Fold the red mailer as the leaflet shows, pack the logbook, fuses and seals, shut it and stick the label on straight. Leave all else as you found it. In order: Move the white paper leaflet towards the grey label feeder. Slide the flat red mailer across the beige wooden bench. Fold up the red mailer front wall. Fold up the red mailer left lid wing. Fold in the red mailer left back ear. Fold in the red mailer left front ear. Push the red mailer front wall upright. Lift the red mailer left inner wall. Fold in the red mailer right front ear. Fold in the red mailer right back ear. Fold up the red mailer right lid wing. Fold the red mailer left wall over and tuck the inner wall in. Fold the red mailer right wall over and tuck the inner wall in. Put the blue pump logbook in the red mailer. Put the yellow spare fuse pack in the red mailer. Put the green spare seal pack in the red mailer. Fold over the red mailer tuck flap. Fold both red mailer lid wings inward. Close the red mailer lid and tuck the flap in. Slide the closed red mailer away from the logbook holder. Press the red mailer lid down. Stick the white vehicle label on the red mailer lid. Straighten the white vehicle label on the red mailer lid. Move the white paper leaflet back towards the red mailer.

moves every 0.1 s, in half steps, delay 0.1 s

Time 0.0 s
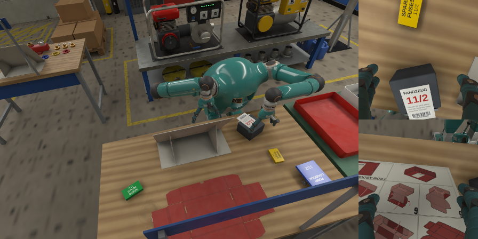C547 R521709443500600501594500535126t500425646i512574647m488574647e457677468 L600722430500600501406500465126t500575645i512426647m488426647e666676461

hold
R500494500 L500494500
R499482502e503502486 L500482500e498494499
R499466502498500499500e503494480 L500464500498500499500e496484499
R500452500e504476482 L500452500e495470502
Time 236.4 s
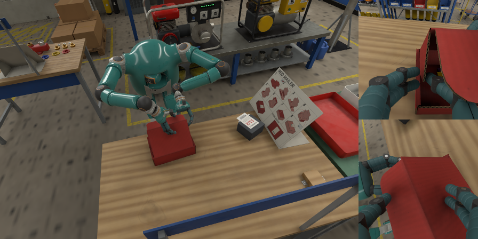C547 R477711434548585519495524403090t500446646i512553647m488553647e383669460 L496725444522551417403500474009t500519647i512493643m488494643e553677511

Li500496501
L497496514508500503500t500498499m500497501
L491490537518500504500t500498499i500498500
L492486544520500503500t500498499
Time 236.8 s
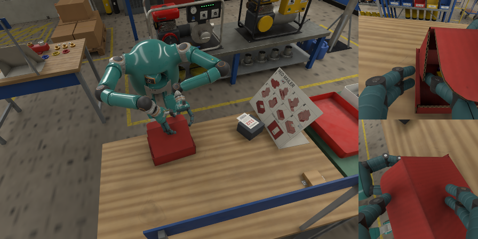C547 R477711434548585519495524403090t500446646i512553647m488553647e383669460 L495725445522553418403500474013t500517646i512487646m488487646e553676511

L500490534516498502500
L517494523513492499500
L537498516513486494500
L555496514516482491500
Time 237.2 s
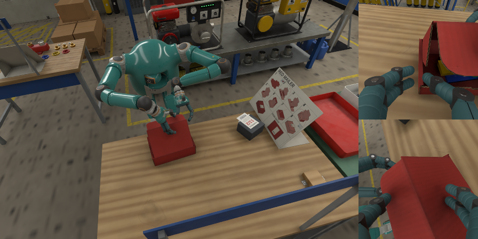C547 R477711434548585519495524403090t500446646i512553647m488553647e383669460 L496723453523563426404502472013t500515645i512486646m488486647e554672512

L570492513519478490500
L573488505517480494500
L563488491516488502500
L549496467515504518500e536482547
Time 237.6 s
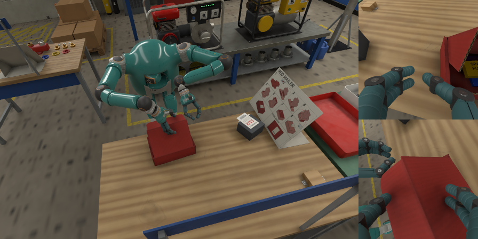C547 R477711434548585519495524403090t500446646i512553647m488553647e383669460 L510721456537569438409512459012t500515645i512486646m488486647e558668517

L534504438511520538500e541488558
L526510418510528555500
L525512405509534563500
L520516401506534560500
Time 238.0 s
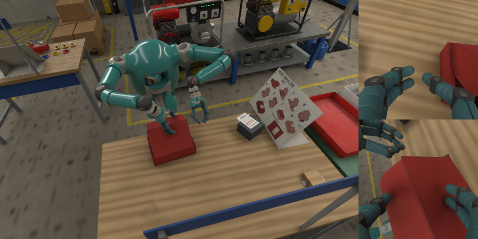C547 R477711434548586519495524403091t500446646i512553647m488553647e383669460 L517722444512582444405492469013t500515645i512486646m488486647e565667527

Rm500499500 L511524400505528551500
L503532405505524544500
L495538415504520536500
L492538423504516529500
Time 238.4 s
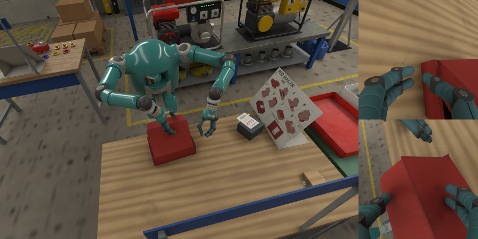C547 R477711434548586519495524403090t500446646i512553647m488553647e383669460 L519727423467580450411456487013t500515645i512486646m488486647e563676523

L488538429504514525500
L482536438503512520500
L468540448503508516500
L439542458
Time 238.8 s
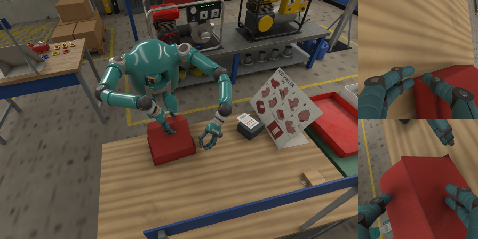C547 R477711434548586519495524403090t500446646i512553647m488553647e383669460 L516734409447573457420440495013t500515645i512486646m488486647e549688508

L428540471499500502500
L452522485
Rm500499500
hold
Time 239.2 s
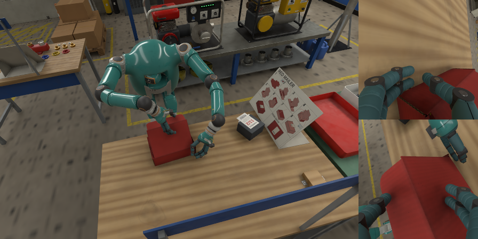C547 R476711434548585519495524403090t500446646i512553647m488553647e383669460 L504742402443571459423436496013t500515645i512486646m488486647e536692501

hold
L493502506498500499500
R498504499498500499500 L486502510498502499500
R491514490488496498500 L490502511
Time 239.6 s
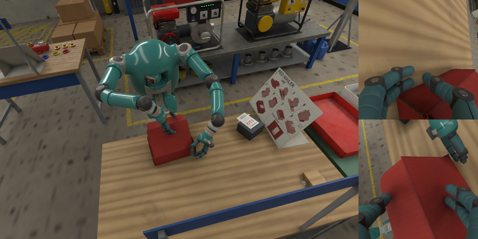C547 R477711434548585519495524403090t500446646i512553647m488553646e383669460 L503742402444571458423437497013t500515645i512486646m488486647e538693501

R485526482477494494500 L495500509
R487538483471496491500m500499500
R493544489469498491500t500502500m500501500
R498546493469500493500e463512503
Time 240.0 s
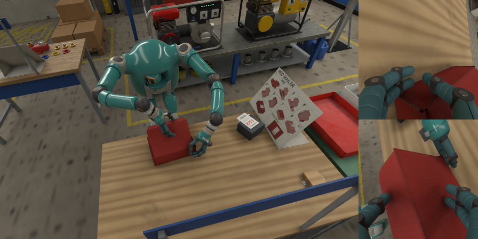C547 R475715432552585508499510401092t500444645i512553647m488552647e377671460 L502742404443571458423437497013t500515645i512486646m488486647e540693503

R500546494470500493500e469510503
R499544497469500491500t500503501 L500500500
R497540503467500490500t500504501
R495536509469502491500t500505501m500499500
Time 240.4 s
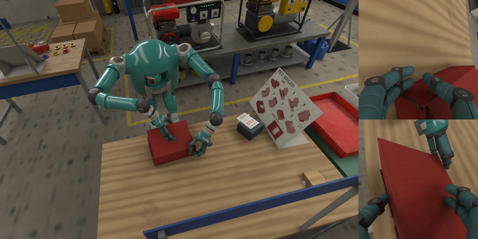C547 R475724431557581490499488401093t500444645i512553647m488554646e370674461 L502742404443571458423437497013t500515645i512486646m488486647e540693503

R497532509473502492500
R499520504482500496500
Rt500504500
Rt500504500
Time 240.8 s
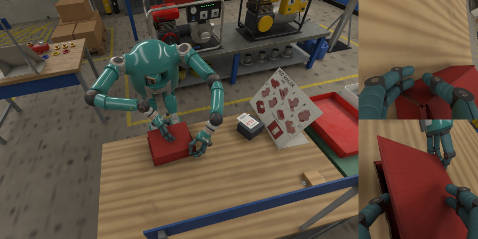C547 R474730433562574475498470405092t500445646i512553647m488555646e364677462 L502742404443571458423437497013t500515645i512486646m488486647e540693503

R499502497500502500500t500504500m500497501
hold
hold
R498506499508500503500m500496501
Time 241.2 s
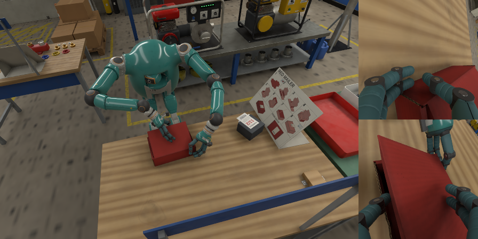C547 R474730433562574475498469405091t500446645i512553647m488555647e364677462 L502742404443571458423437497013t500515645i512486646m488486647e540693503

R499508502517500506500
R499510502521502506500
R499510502523502506500m500493501
R497510501523500506500m500492501 L501502498
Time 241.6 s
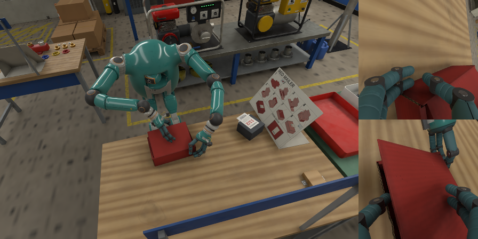C547 R474730434560578482499478402092t500446645i512553647m488557646e366677461 L502742405443571458423437497013t500515645i512486646m488486647e540693503

R498510499525500507500t500503500m500496501
R498512499525502507500t500505500i500497500m500494501e520500497
R500512500525502507500t500507500i500495500m500493501
R499510497525502507500t500508500i500495500
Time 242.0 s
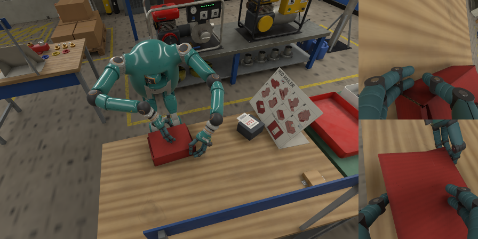C547 R474730434557582491500490401092t500446645i512552647m488558646e369676461 L502742404443571458423437497013t500515645i512486646m488486647e540693503

R499512497525502507500
R499512497519502505500t500506500i500499500m500492501
Rt500504500i500501500m500493501
Rt500503500i500502500m500494501
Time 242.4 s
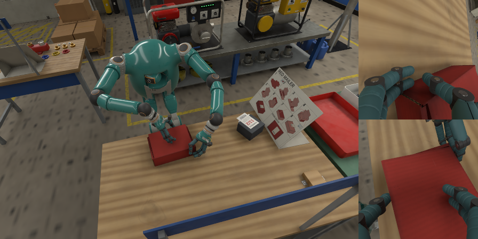C547 R474730434554584500500500400090t500447645i512548647m488559645e372676461 L502742405443571458423437497013t500515645i512486646m488486647e540693503

Rt500502501i500503500
R497514501m500495502
R495504507i500502500
R494486515t500501500
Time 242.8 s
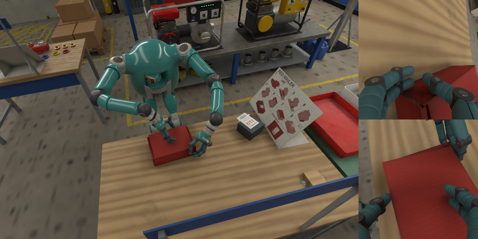C547 R474731434553585501500501400091t500447646i512550647m488558645e372677460 L502742404443571458423437497013t500515645i512486646m488486647e540693503

R493478525t500498500i500502500m500494501
R491478531
R489484534m500498500
R491490537
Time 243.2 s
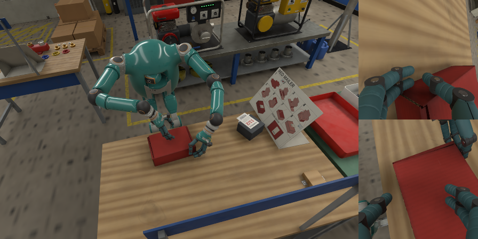C547 R472727439553585503499504400089t500447646i512552647m488553647e369675461 L502742404443571458423437497013t500515645i512486646m488486647e540693503

R491494537
R489496534e482488504
R492498521
hold
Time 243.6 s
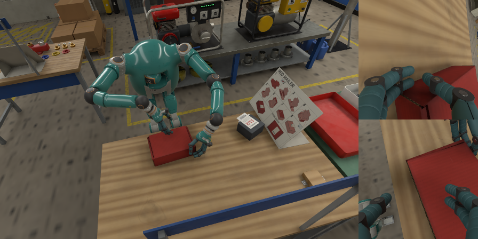C547 R470725446553585503499504400090t500446646i512552647m488553647e365673462 L502742404443571458423437497013t500515645i512486646m488486647e540693503

hold
hold
R500514500
R500524500
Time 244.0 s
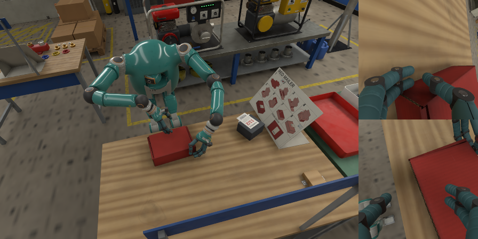C547 R469725447553585503499504400090t500446646i512552647m488553647e365673462 L502742404443571458423437497013t500515645i512486646m488486647e540693503

R500526500
R500520500
R499518502
R499516502m500501500
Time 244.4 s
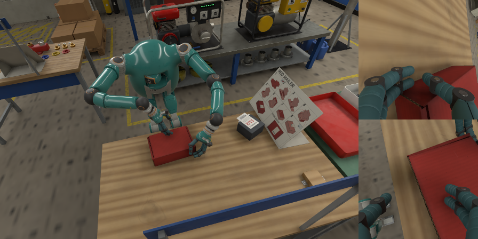C547 R469730447553585503499504400089t500446646i512552647m488552647e365675462 L502742404443571458423437497013t500515645i512486646m488486647e540693503

hold
R500514500
hold
hold
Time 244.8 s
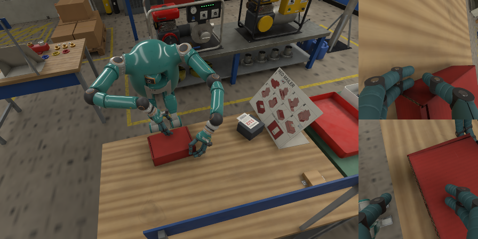C547 R469730448554584502499502400090t500446646i512552647m488553646e365675462 L502742404443571458423437497013t500515645i512486646m488486647e540693503

hold
R500516500
R498520499m500501501
hold
R500522500
hold
